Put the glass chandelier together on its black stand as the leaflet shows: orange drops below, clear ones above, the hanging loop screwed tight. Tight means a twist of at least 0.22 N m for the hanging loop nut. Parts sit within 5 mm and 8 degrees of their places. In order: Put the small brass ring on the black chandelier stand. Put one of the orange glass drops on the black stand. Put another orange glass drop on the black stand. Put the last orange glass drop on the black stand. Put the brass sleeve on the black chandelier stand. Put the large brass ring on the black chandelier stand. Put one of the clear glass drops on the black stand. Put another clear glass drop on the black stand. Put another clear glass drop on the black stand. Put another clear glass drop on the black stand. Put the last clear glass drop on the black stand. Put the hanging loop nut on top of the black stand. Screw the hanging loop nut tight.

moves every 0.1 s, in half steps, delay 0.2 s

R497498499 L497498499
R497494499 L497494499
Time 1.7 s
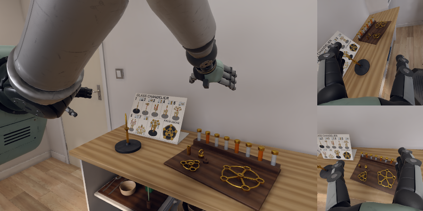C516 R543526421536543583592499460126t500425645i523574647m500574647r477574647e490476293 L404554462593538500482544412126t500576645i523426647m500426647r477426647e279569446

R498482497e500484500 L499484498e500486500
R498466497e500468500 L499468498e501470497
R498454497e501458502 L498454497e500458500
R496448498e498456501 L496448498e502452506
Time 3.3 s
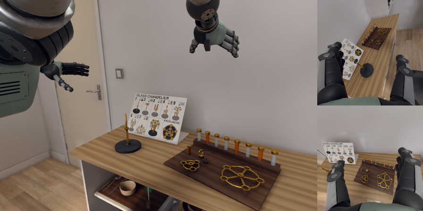C516 R543499421536543583592499460126t500425645i523574647m500574647r477574647e491448293 L404527462593538500482544412126t500576645i523426647m500426647r477426647e279541446

hold
hold
B504496503
B512486510
B522475519
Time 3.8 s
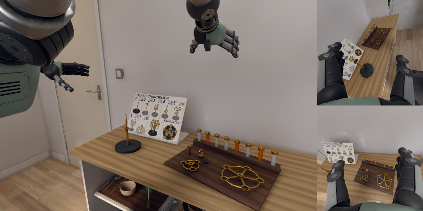C516 R543499421536543583592499460126t500425645i523574647m500574647r477574647e491449293 L404527462593538500482544412126t500576645i523426647m500426647r477426647e279541446

B531465526
B537460530
B537459531
B533464528
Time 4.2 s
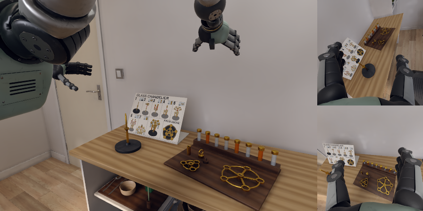C516 R553498436531542585594499466126t500425645i523574647m500574647r477574647e513449307 L411526468593537506488544411126t500576645i523426647m500426647r477426647e291541445

B526472522
B517482515
hold
hold
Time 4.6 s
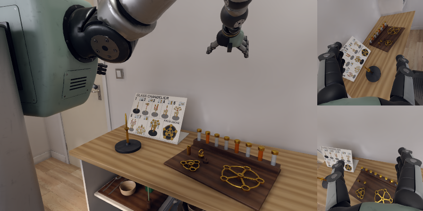C516 R568500457524543587596500474126t500425645i523574647m500574647r477574647e532448322 L424527478591538513494544410126t500576645i523426647m500426647r477426647e301541443

hold
hold
hold
hold
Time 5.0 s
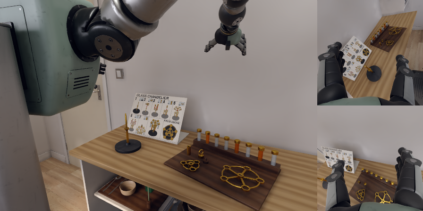C516 R565498456524542587597499474126t500425645i523574647m500574647r477574647e532448322 L421526477592537514495544410126t500576645i523426647m500426647r477426647e301541443

hold
hold
hold
hold
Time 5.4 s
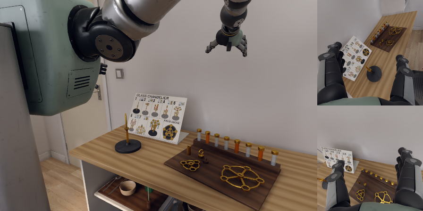C516 R567499458524543587597499474126t500425645i523574647m500574647r477574647e533449322 L423527478592538513495544410126t500576645i523426647m500426647r477426647e301541444

hold
Ri500506498r500506498
Ri500516492r500516492
Ri500516492r500516492
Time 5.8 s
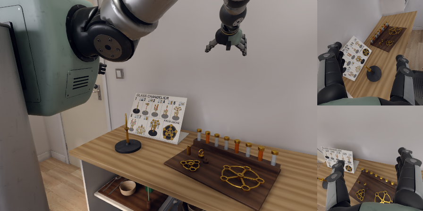C516 R566499457524543587597499474126t500425645i523574647m500574647r477574647e533449323 L422526478592538513495544410126t500576645i523426647m500426647r477426647e301541444

Ri500522486r500522486
Ri500517488r500517488
Ri500510492r500510492
Ri500504496r500504496
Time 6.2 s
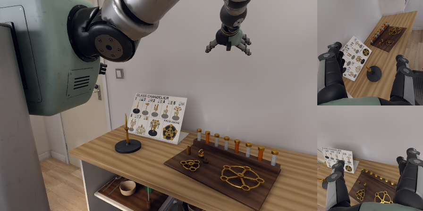C516 R566499457524543587597499474126t500424645i523598633m500574647r477598633e533449322 L423526478592538513495544410126t500576645i523426647m500426647r477426647e301541444

hold
hold
Re513528494
Re521550488
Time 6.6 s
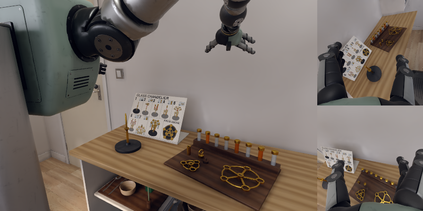C516 R566499457524543587597499474126t500424645i523602630m500574647r477602630e533449322 L423527478592538513495544410126t500576645i523426647m500426647r477426647e301541444

Re521556489
Re521554492
Re521554496
Re520552499
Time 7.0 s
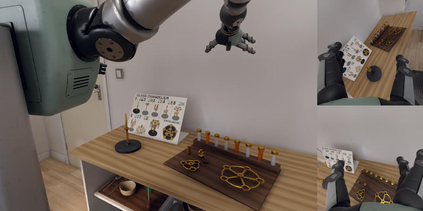C516 R566499457524542587597499474126t500424645i523602629m500574647r477602629e537460320 L423526478592538513495544410126t500576645i523426647m500426647r477426647e301541444

Re518550500
Re516548501
Re514542506
R497498499e514542506
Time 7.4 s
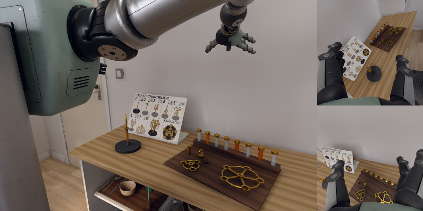C516 R566499457524542587597499474126t500424645i523602629m500574647r477602629e540471319 L423527478592538513495544410126t500576645i523426647m500426647r477426647e301541444

Re514542511
Re513542507
Re512538510
Re511534513
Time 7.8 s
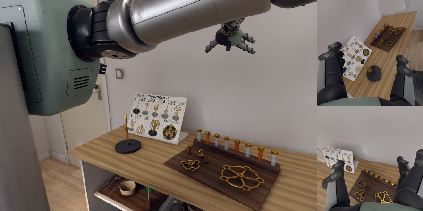C516 R566499457524542587597499474126t500424645i523602629m500574647r477602629e543480320 L423527478592538513495544410126t500576645i523426647m500426647r477426647e301541444

Re509530509
Re510532511
Re510532511
Re508528512 Le501502502
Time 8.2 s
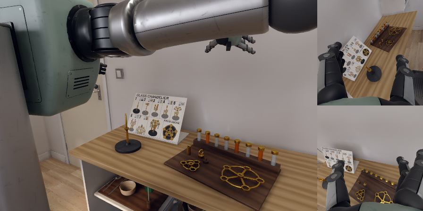C516 R566499457524542587597499474126t500424645i523602629m500574647r477602629e545487322 L423526478592538513495544410126t500576645i523426647m500426647r477426647e301541443

Re506528513
Re506526513
Re506528513
R496496497e506524517
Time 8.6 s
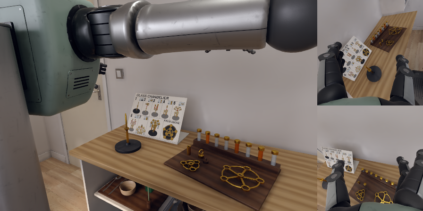C516 R566499457524542587597499474126t500424645i523602629m500574647r477602629e546493324 L423526478592538513495544410126t500576645i523426647m500426647r477426647e301541444

R495502498497500499500t500502500m500498500e506518513 L496500500
R487528497494506501500t500505500m500495500e504502507 L483500511500494500500
R476556496488512504500t500508500m500492500 L470502520500490500500
R466580495482516504500t500510500m500490500 L457502526500486500500
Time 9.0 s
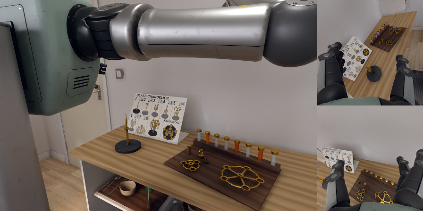C516 R566502457525544586596499472126t500427645i523602629m500571647r477602629e547497326 L422527479591538515496544410126t500576645i523426647m500426647r477426647e300541443

R462592495479520506500t500510500m500490500 L450504529500482500500
R462596495479522506500t500509500m500489500 L443506533500480500500
R462600496479522506500t500507499m500489499 L437506536500480500500
R464600495479520508500t500506499m500489499 L431506537500478500500
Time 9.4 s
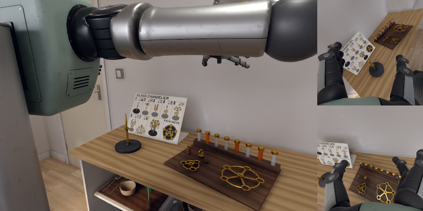C516 R560518457533556576592499461106t500437646i523602629m500560647r477602629e550493332 L413528485589538524506544410126t500576645i523426647m500426647r477426647e294539434

R463600494480520510500t500506500m500490500 L426506535502476499500
R465598493480522510500t500507500m500489500 L421506530502474499500e496522437
R464600495479522511500t500508500m500489500 L418508528500472500500e501522439
R465600497479520512500t500509500m500488500 L414508525500472500500e503520438
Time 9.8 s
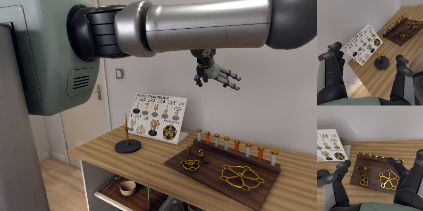C516 R552541456539568561585498447086t500444645i523602629m500547646r477602629e555489347 L398529493584538539521544413126t500576645i523426647m500426647r477426647e291542421

R465600497481520512500t500509499m500488500e511494604 L411508522500472500500e505518439
R466600495481522512500t500509500m500488500 L410506516500474500500e508518440
R468596494482522513500t500509500m500489500 L411506511500474500500
R467602492481522516500t500509500m500495500 L414506507500474500500
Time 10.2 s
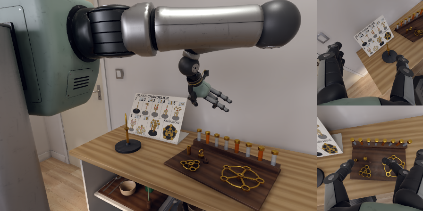C516 R545564455541580544576496435063t500453645i523602629m500533647r477602629e558489369 L379531499574537556539544419126t500576645i523426647m500426647r477426647e292546407

R468600494483520515500t500510500m500496500 L419506503501474502500
R469600495486520516500t500511500 L424506500501476502500
R469602495486520516500t500512500 L428506495500478500500
R470602495485520519500t500504499i500500501m500493498r500500501 L434504493500480500500
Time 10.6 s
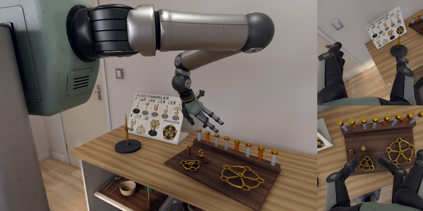C516 R537589454536590525564495423043t500464645i523602629m500525646r477602629e556494387 L358533501560538570555544429126t500576645i523426647m500426647r477426647e295549395

R474596497487520518500t500512497i500497503m500479493r500497503 L441504494500482500500
R483570497491514513500t500502500i500501500m500501501r500501500 L452504493500486500500
R492542497495508507500t500503500i500501500m500501501r500501500 L462502492500490500500
R498516496499504503500t500500501m500511503 L479500493500494500500
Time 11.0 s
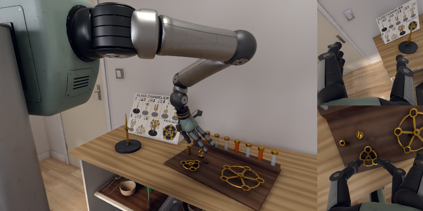C516 R532610453528596511553494416021t500474644i523602630m500513643r477602630e552503397 L345534500551538577564544437126t500576645i523426647m500426647r477426647e298551387

hold
Rm500505501
R500498500
hold
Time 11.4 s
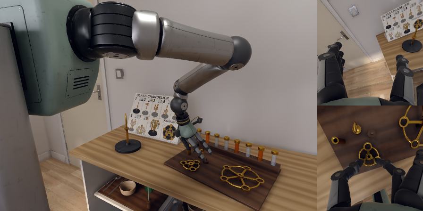C516 R531612453527596510552494415031t500474645i523602629m500523646r477602629e552504398 L342534500549538579565544438126t500576645i523426647m500426647r477426647e299551385

hold
L501496497
hold
hold
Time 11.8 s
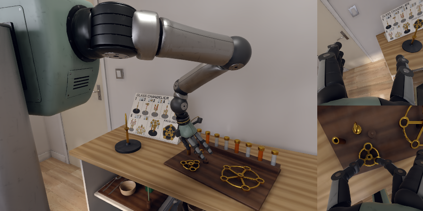C516 R531612453527596510552494415033t500474645i523602629m500524647r477602629e552504398 L342534500549538579565544438126t500576645i523426647m500426647r477426647e299551385

R501502497
R501524497e496506509
R499550498501502502500
R498560501
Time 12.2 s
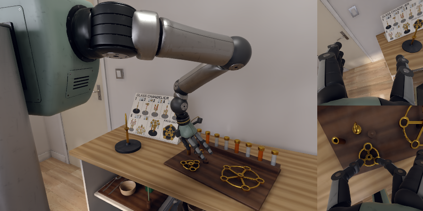C516 R532616453526596510552494415033t500474645i523602629m500524647r477602629e551504398 L342534500549538579565544438126t500576645i523426647m500426647r477426647e299551385

R500558500503500501500
R500546500
R499536498t500501500m500498500
R498524496t500504500m500495500
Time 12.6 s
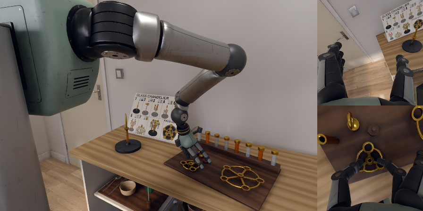C516 R532626454526596510551496414033t500474645i523602629m500524647r477602629e549510400 L342534500549538579565544438126t500576645i523426647m500426647r477426647e299551386

R499514498
R501506497t500504500m500495500
Rt500504500m500495500
Rt500504500m500495500
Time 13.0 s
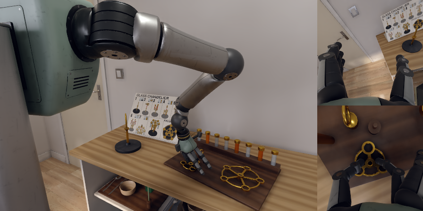C516 R532630454526596511551496414025t500477645i523602629m500520647r477602629e548512401 L342534500549538579565544438126t500576645i523426647m500426647r477426647e299551385

R499498498t500499500m500498500
Rt500503499i500499501m500494498r500499501
Rt500507497i500495504m500488495r500495504
R499496498t500512496i500494505m500483493r500494505
R499480498i500494505r500494505
R498460501t500512496i500494505m500484493r500494505
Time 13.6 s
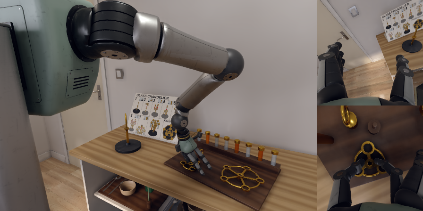C516 R532630454526596511551496414019t500479644i523600631m500516646r477600631e549512401 L342534500549538579565544438126t500576645i523426647m500426647r477426647e299551385

R487442509501498502500t500512496i500493505m500483493r500493505
R469428518501494502500i500493505r500493505
R447428529500492500500t500512496i500493504m500482493r500493504
R429432542498488501500i500493504r500493504e477474561
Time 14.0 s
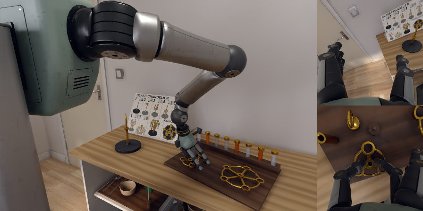C516 R528619455525596512553497415018t500480644i523591638m500516646r477591638e550507400 L342534500549538579565544438126t500576645i523426647m500426647r477426647e299551385

R421436548498488501500i500493504r500493504e467476572
R419438549499488498500i500493504r500493504e464480571
R419442547500488500500i500493503m500482492r500493503e454464579
R418444545498488501500e447438587
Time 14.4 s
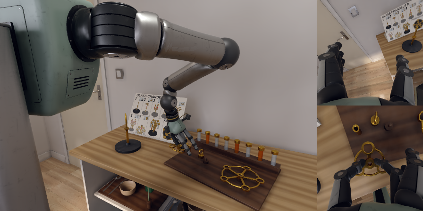C516 R514607464524596513559496420018t500480644i523584642m500516646r477584642e544503414 L342534500549538579565544438126t500576645i523426647m500426647r477426647e299551385

R420444546498488501500e438434582
R419444547500488500500e434438573
R417444548500488500500e428434567
R419448547498488501500e428448558
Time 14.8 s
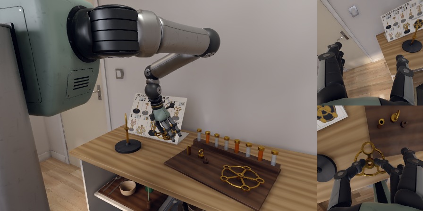C516 R494593476522596515568496426018t500480644i523578645m500516646r477578645e532489431 L342534500549538579565544438126t500576645i523426647m500426647r477426647e299551385

R419448547499488503500e434460546
R419448547501488502500e426454544
R419450549500488500500e422458541
R417452548500488500500e421466535
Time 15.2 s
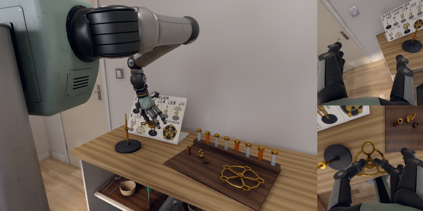C516 R478584486520597516573496432018t500480644i523578645m500516646r477578645e516478442 L342534500549538579565544438126t500576645i523426647m500426647r477426647e299551385

R415454549501488502500e417464530
R415454549501488502500e412462526
R416458551501488502500e411472522
R419466547499488503500
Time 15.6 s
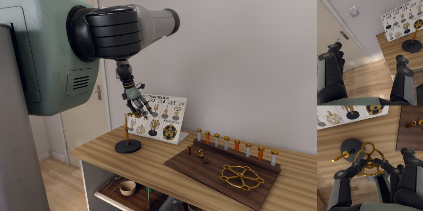C516 R459574497519597518579496439018t500480644i523578645m500516646r477578645e498470449 L342534500549538579565544438126t500576645i523426647m500426647r477426647e299551385

R439482535501490502500
R463498521500494500500
R487504506500498500500
hold
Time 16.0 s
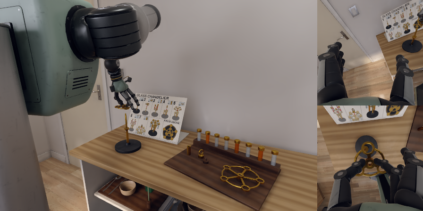C516 R444568507517597519584496445018t500480644i523578645m500516646r477578645e484469452 L342534500549538579565544438126t500576645i523426647m500426647r477426647e299551385

hold
hold
hold
hold
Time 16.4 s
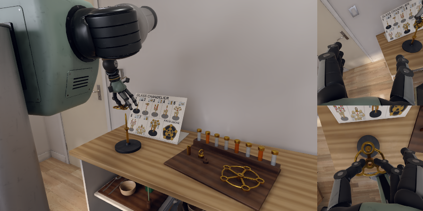C516 R443569507517597518584496446018t500480644i523578645m500516646r477578645e483469452 L342534500549538579565544438126t500576645i523426647m500426647r477426647e299551385

hold
R502498495
hold
hold
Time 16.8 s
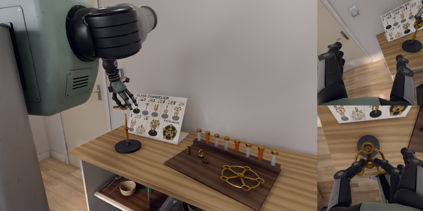C516 R443569507517597519584496446018t500480644i523578645m500516646r477578645e483469452 L342534500549538579565544438126t500576645i523426647m500426647r477426647e299551385

hold
R507510505
R511524517
R512530521
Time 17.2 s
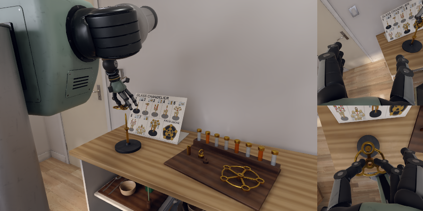C516 R443569507516597519584496446018t500480644i523578644m500516646r477578645e483470453 L342534500549538579565544438126t500576645i523426647m500426647r477426647e299551385

R511528517500498500500
R509520509
R504512504500500500500
hold
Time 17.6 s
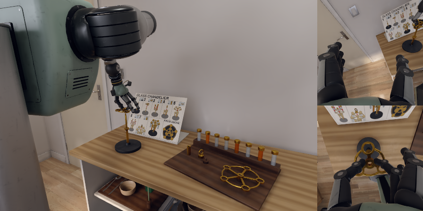C516 R445576512517597518584496446018t500480644i523578644m500516646r477578644e482475454 L342534500549538579565544438126t500576645i523426647m500426647r477426647e299551385

R503500496
hold
hold
hold
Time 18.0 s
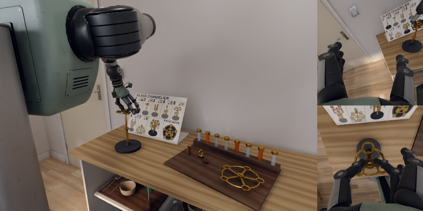C516 R445577512517597518584496446018t500480644i523578644m500516646r477578644e481475454 L342534500549538579565544438126t500576645i523426647m500426647r477426647e299551385

R501500497
R501504497
R500508496
R500508496
R501508497
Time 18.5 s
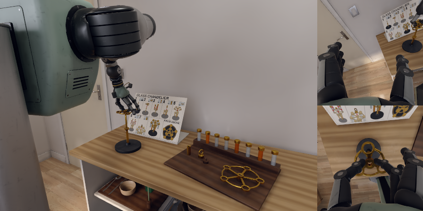C516 R445578512517597518584496446018t500480644i523578644m500516646r477578644e481476454 L342534500549538579565544438126t500576645i523426647m500426647r477426647e299551385

R501508497
R501508497
R501506497
R501502497
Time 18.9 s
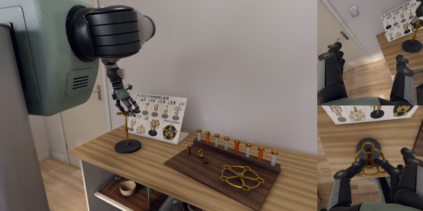C516 R445581512517597518584495446018t500480644i523578644m500516646r477578645e481478454 L342534500549538579565544438126t500576645i523426647m500426647r477426647e299551385

hold
hold
R501514497
R501532497
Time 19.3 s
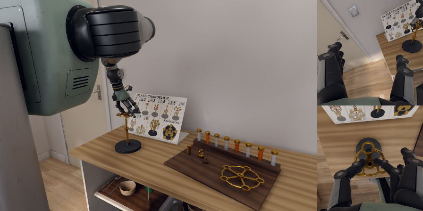C516 R445582512517597518584496446018t500480644i523578644m500516646r477578644e481478454 L342534500549538579565544438126t500576645i523426647m500426647r477426647e299551385

R502548495
R502556495
R500560496
R502556495500498500500
